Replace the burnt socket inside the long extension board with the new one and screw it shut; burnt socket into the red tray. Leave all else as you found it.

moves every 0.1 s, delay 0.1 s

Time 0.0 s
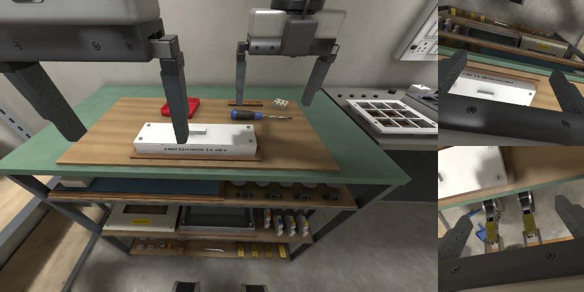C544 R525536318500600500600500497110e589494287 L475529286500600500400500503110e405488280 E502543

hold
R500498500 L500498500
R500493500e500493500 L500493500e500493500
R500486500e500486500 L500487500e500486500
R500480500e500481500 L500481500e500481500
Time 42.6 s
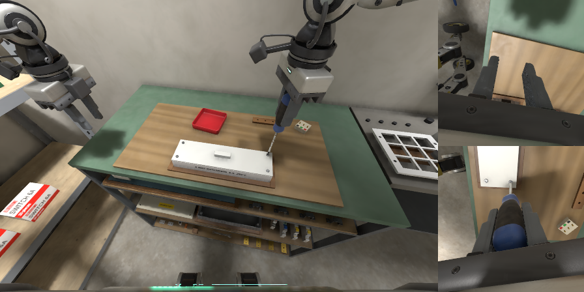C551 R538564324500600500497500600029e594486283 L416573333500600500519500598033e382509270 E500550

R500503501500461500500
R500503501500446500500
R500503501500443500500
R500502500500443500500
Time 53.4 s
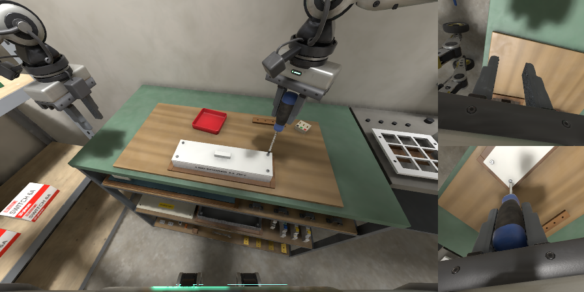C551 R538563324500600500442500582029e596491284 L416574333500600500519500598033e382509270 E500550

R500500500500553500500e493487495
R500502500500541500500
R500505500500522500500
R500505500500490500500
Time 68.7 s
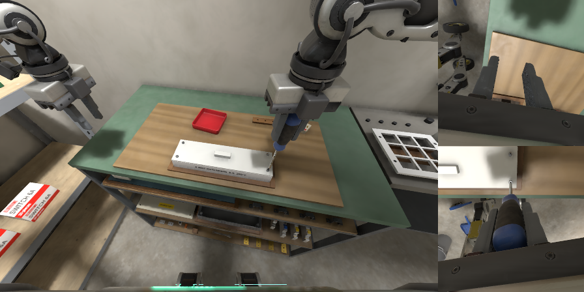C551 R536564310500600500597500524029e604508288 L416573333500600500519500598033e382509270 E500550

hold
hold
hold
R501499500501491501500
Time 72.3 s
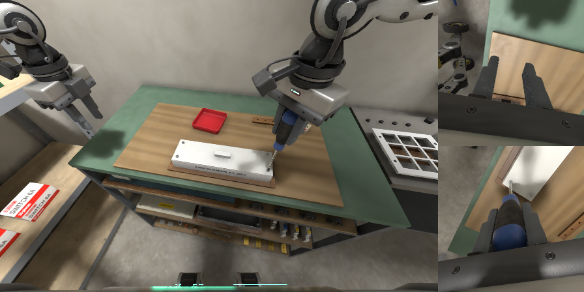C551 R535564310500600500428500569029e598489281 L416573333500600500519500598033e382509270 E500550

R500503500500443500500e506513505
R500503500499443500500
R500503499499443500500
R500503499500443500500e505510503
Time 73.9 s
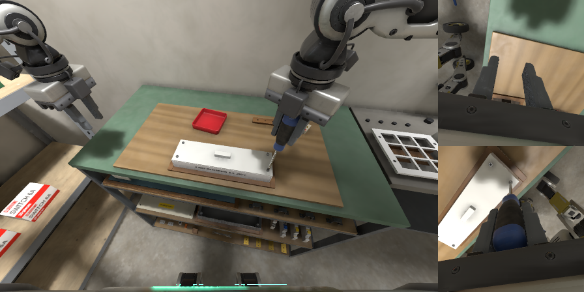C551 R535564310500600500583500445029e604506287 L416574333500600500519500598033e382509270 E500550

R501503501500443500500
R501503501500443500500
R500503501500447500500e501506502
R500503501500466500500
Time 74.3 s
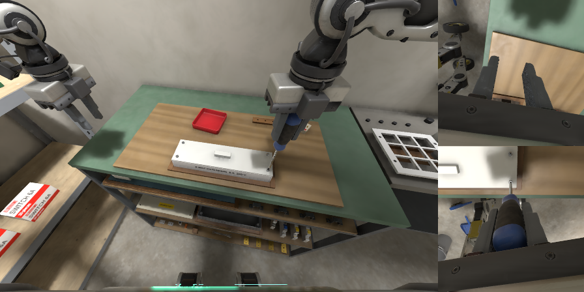C551 R536564310500600500597500524029e604509288 L416573333500600500519500598033e382509270 E500550

hold
hold
hold
R501499500501491500500
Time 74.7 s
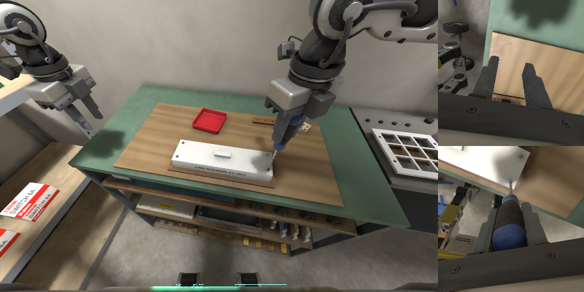C551 R536564310500600499591500543029e604509288 L416573333500600500519500598033e382509270 E500550

R501497499501488500500
R501496499500511500500
R500497499500539500500
R499498500500553500500e498491498
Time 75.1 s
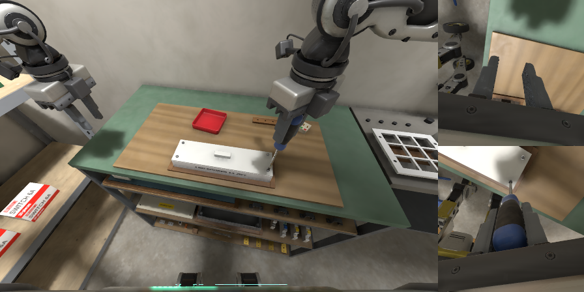C551 R536563310500600500594500535029e604509287 L416573333500600500519500598033e382509270 E500550

R499499500500556500500
R499500500500556500500
R500500500500556500500e499491497
R500500500501556500500
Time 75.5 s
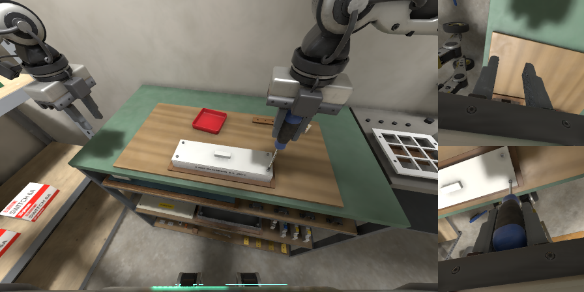C551 R535563310500600500589499455029e604505286 L416573333500600500519500598033e382509270 E500550

R499500500501556500500
R499500500500555500500e498490497
R499500500500555501500
R499499500500556500500
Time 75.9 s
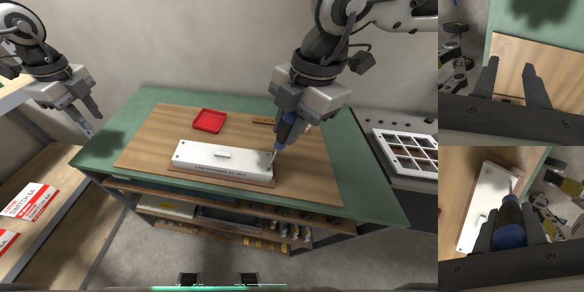C551 R535563310500600500528500404029e603501285 L416573333500600500519500598033e382509270 E500550

R500499500500556500500e497490497
R500500501500556500500
R500500501500556500500
R500500501500556500500e496489496
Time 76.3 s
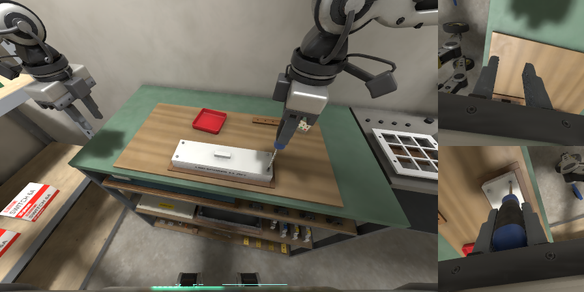C551 R535563310500600500447500415029e602497284 L416573333500600500519500598033e382509270 E500550

R500499501500556500500
R500499500500556499500
R501500500500555500500
R501500501500555500500e495487495
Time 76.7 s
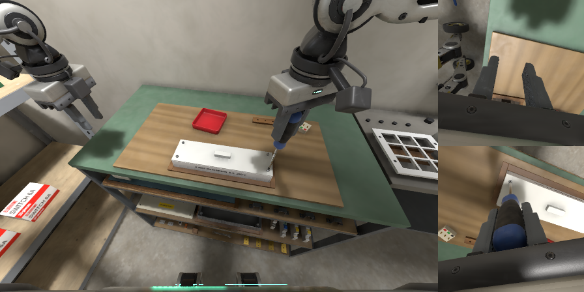C551 R535563310500600500402500482029e600493282 L416573333500600500519500598033e382509270 E500550

R501500501500556500500
R500500500500556499500
R500500499500556500500
R501499500500556500500e493486493
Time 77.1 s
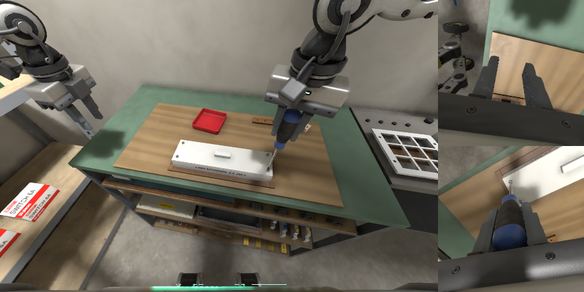C551 R535563310500600500420500560029e598488280 L416574333500600500519500598033e382509270 E500550

R501500500500553500500
R500503500500541500500
R500506499500522500500
R500505500500489500500
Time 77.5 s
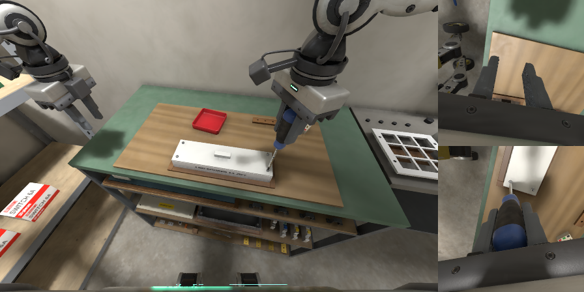C551 R536564310500600500475500597029e595483278 L416574333500600500519500598033e382509270 E500550

R499503500500460500500
R500502501500447500500
R500503500500444500500e507513505
R500503500500443500500
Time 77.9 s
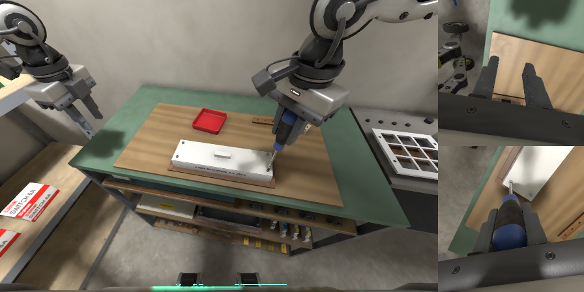C551 R535564310500600500428500569029e598488281 L416574333500600500519500598033e382509270 E500550

R499503500500443500500
R500503500499443500500
R500503499499443501500e506512504
R501503499500443501500
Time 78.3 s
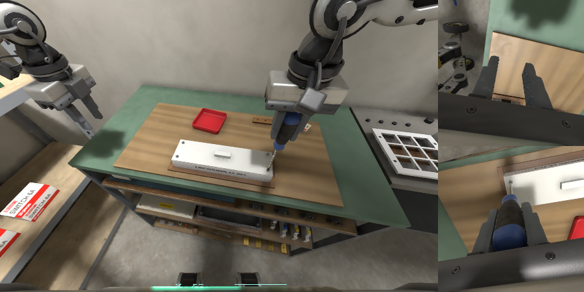C551 R535564310501600500400501494029e600493283 L416573333500600500519500598033e382509270 E500550

R500503499500443500500
R500503499499443500500e504511504
R501503500499443500500
R501502499499443500500
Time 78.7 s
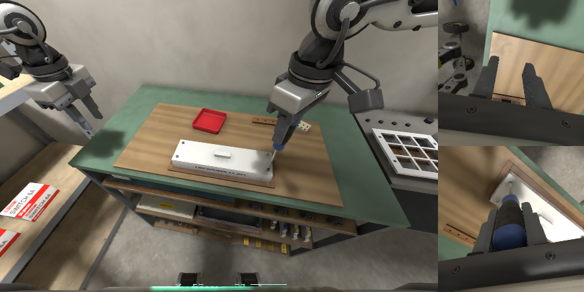C551 R535564310500600500437501422029e602497284 L416573333500600500519500598033e382509270 E500550

R501502499500443500500e504511503
R501503500500442500500
R501503500499442500500
R501503501499443500500e503508502
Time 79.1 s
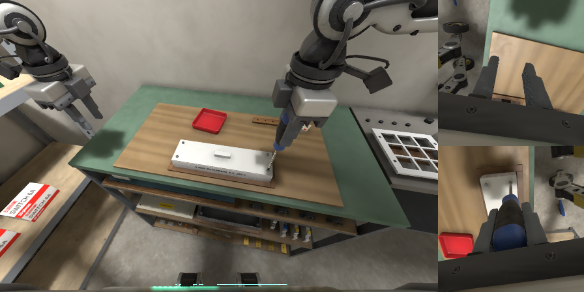C551 R535564310500600501516500401029e603502286 L416573333500600500519500598033e382509270 E500550

R501502501500444500500
R501503500500443500500
R501503500500443500500
R501503501500443500500e502508502
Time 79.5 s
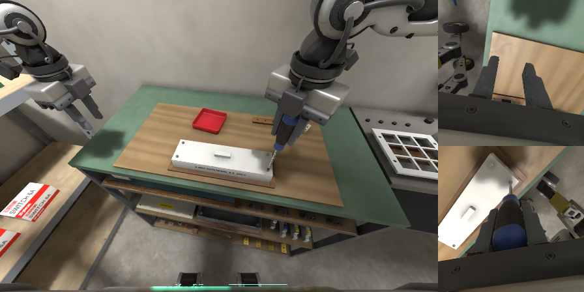C551 R535564310500600500583500445029e604506287 L416573333500600500519500598033e382509270 E500550

R501503501500443500500
R501503501500443500500
R500503501500447500500e501507502
R500503501500466500500
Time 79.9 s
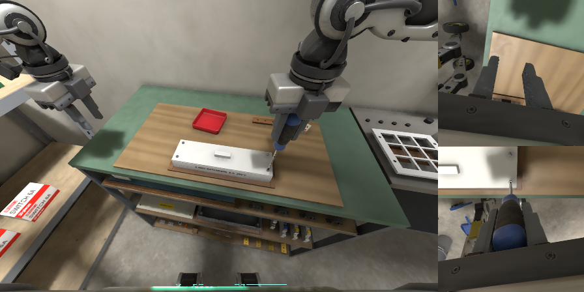C551 R536564310500600500597500524029e604508288 L416573333500600500519500598033e382509270 E500550

hold
R500503501500497500500
hold
hold
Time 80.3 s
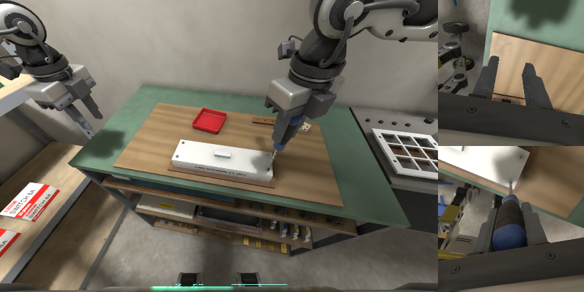C551 R535564310501600500591500542029e604508288 L416573333500600500519500598033e382509270 E500550

R501499500501491501500
R501497499501488501500
R500496500500511500500
R500497500500539500500
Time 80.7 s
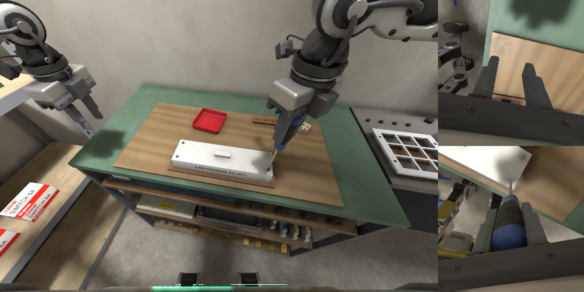C551 R536563310500600500587500549029e604508287 L416573333500600500519500598033e382509270 E500550

R500498500500553500500e499491497
R500500499500556500500
R499500499500556500500
R499500500500555500500e499490497
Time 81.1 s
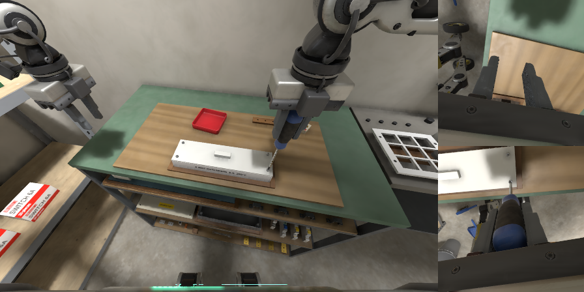C551 R536563310500600500597500474029e604505286 L416573333500600500519500598033e382509270 E500550

R499499500500555500500
R499499500500556500500
R499500500500556500500e498491497
R500500501500556500500
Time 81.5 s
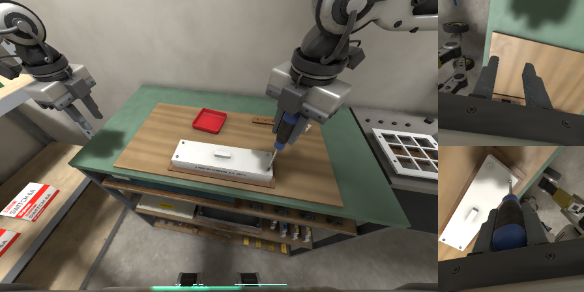C551 R535563310500600500547500412029e603501285 L416573333500600500519500598033e382509270 E500550

R500500500500556500500
R500500500500556500500e497490497
R500499501501556500500
R500499501501556500500
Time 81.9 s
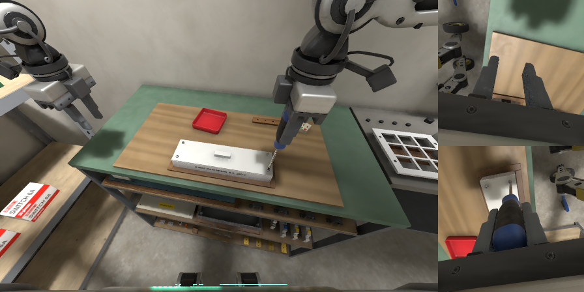C551 R535563310500600500466500406029e602497284 L416573333500600500519500598033e382509270 E500550

R500500500500555500500e496489496
R500500500500555500500
R500499501500556500500
R500500500500556500500e495489496
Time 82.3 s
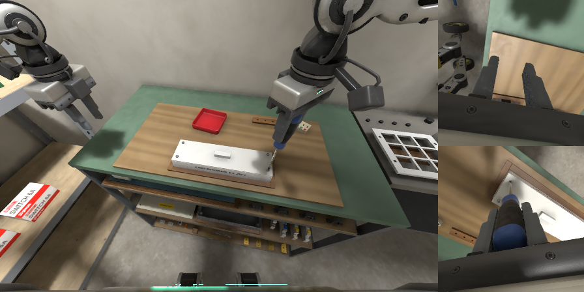C551 R535563310500600500408500461029e600493282 L416573333500600500519500598033e382509270 E500550

R500500501500556500500
R501500500500556500500e494486494
R501500500500556500500
R501499500500555500500
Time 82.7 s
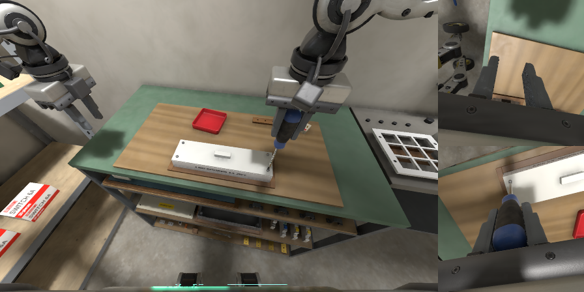C551 R535563310500600500410500543029e598487280 L416573333500600500519500598033e382509270 E500550

R500499500500555500500
R500500500500554500500e496494497
R501503499500541500500
R501506500500522500500
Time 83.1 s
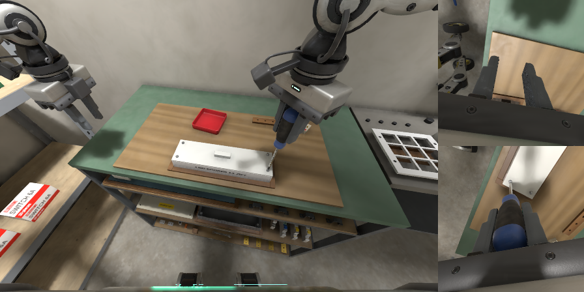C551 R536563310500600500467500594029e596484279 L416573333500600500519500598033e382509270 E500550

R500505500500490500500
R499503501500461500500
R500503501500446500500
R500503500500443500500
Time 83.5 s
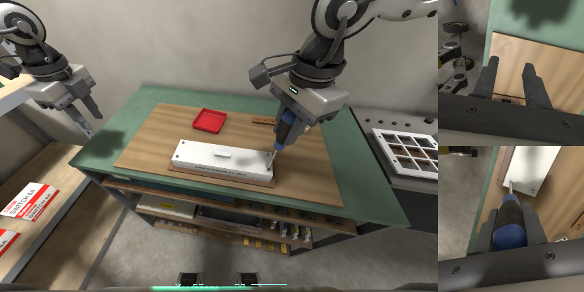C551 R535564310500600500444500583029e598488281 L416573333500600500519500598033e382509270 E500550

R500503500500443500500
R500503500500443500500e505512505
R500503500500443500500
R500503499500443500500
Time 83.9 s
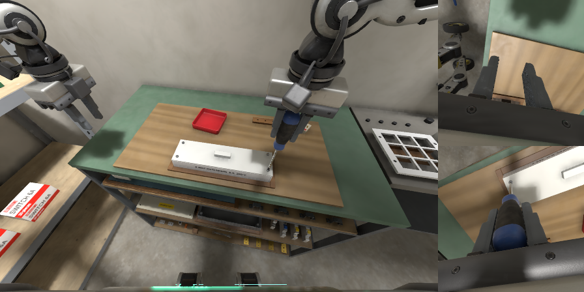C551 R535564310500600500401500514029e600493283 L416573333500600500519500598033e382509270 E500550

R500503499500443500500
R501503499499443500500e504510503
R501503500499443500500
R501503500499443500500
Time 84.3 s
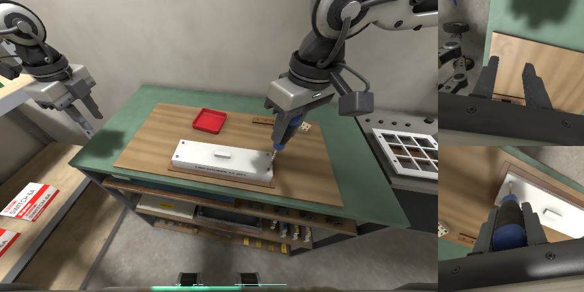C551 R535564310500600500423500436029e602497284 L416573333500600500519500598033e382509270 E500550

R501503500499443500500
R501503500500443500500e502509503
R501503500500443500500
R501503500500443500500
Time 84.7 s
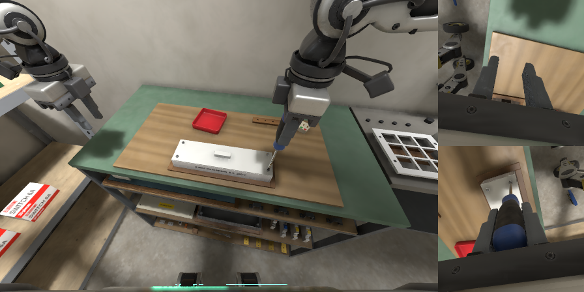C551 R535564310500600500495500400029e603501286 L416573333500600500519500598033e382509270 E500550

R501503500500443500500e503509502
R501503500500443500500
R501503501500443500500
R501503501500443500500e502508502
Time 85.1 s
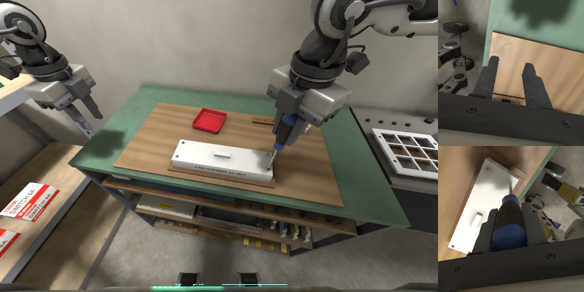C551 R535564310500600500571500429029e604505287 L416573333500600500519500598033e382509270 E500550

R501503501500444500500
R500503501500443500500
R500503501500443500500
R500503501500447500500e500506502
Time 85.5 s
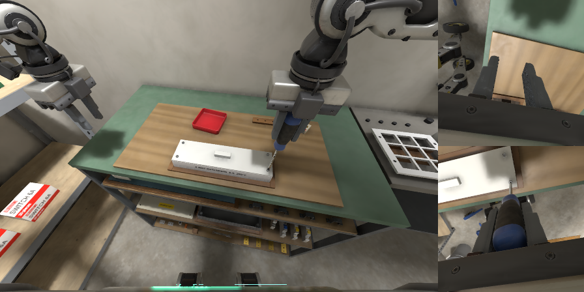C551 R535564310500600500600500504029e604509288 L416573333500600500519500598033e382509270 E500550

R501503501500466501500
hold
R500503500500497500500
hold
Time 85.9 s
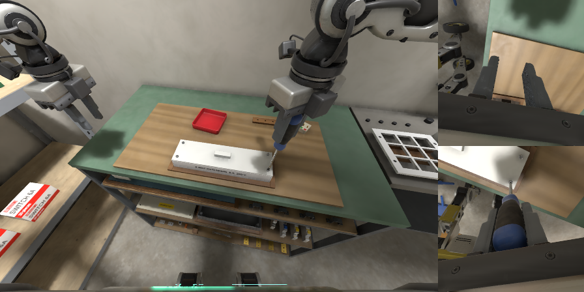C551 R536564310500600500591500542029e604509288 L416573333500600500519500598033e382509270 E500550

hold
R501499500500491501500
R501497500500488501500
R500496499500512500500
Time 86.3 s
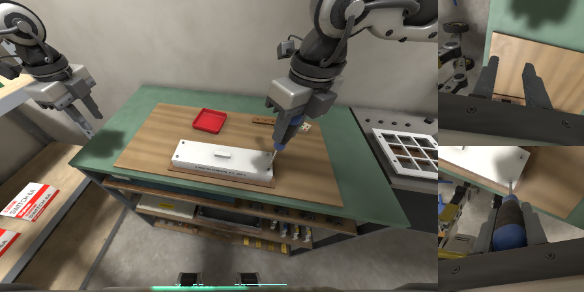C551 R536563310500600500587500550029e604509287 L416573333500600500519500598033e382509270 E500550

R500497499500540499500
R500498500500553500500e499490497
R499499500501555500500
R499500499500555500500
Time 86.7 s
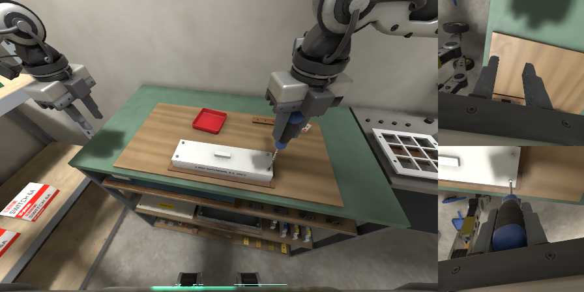C551 R536562310500600500600500495029e604506287 L416573333500600500519500598033e382509270 E500550

R499500499500556500500e499492497
R500500501500556500500
R499500500500556500500
R499500500500556500500e498490497
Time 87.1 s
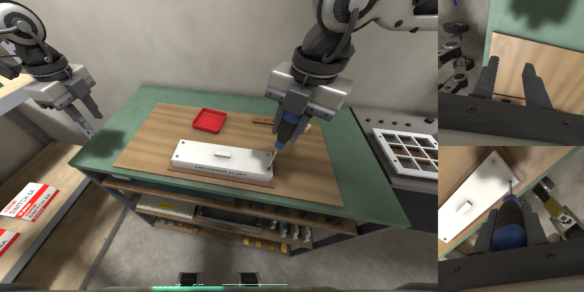C551 R535562310500600500564500423029e603503286 L416573333500600500519500598033e382509270 E500550

R500500500501556500500
R500499501501556500500
R499499501500555500500e497489497
R499500501500555500500
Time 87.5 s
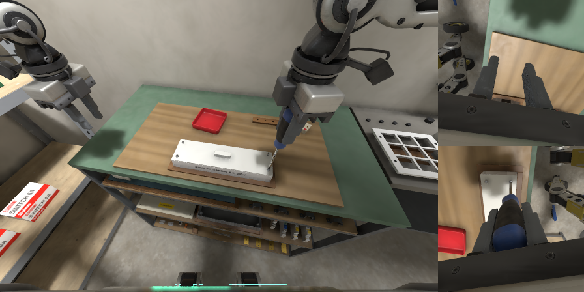C551 R535562310500600500486500401029e602499285 L416573333500600500519500598033e382509270 E500550

R500500501500556500500
R500500500500556500500
R500499500500556500500e497489496
R500500500500556500500
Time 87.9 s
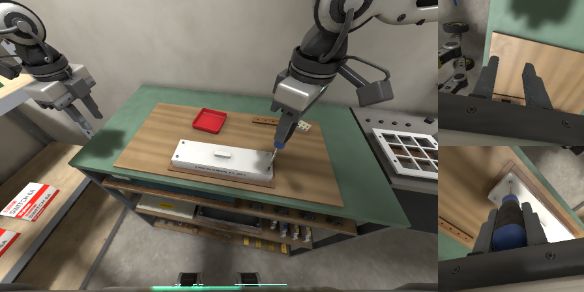C551 R535562310500600500418500443029e601495283 L416573333500600500519500598033e382509270 E500550

R501500501500556500500
R501500501500556500500e495487494
R501499500500555500500
R500499500500555499500
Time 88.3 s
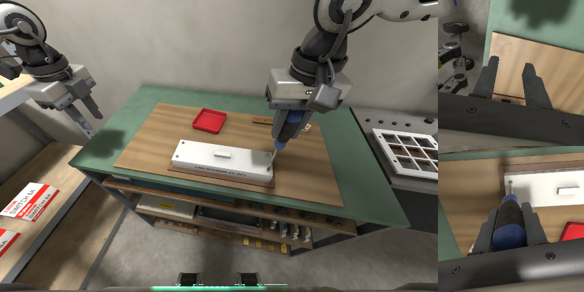C551 R535562310500600500403500523029e599490281 L416573332500600500519500598033e382509270 E500550

R500500500500556500500
R501500500500556500500e493485493
R501500499500553500500
R500503499500541500500
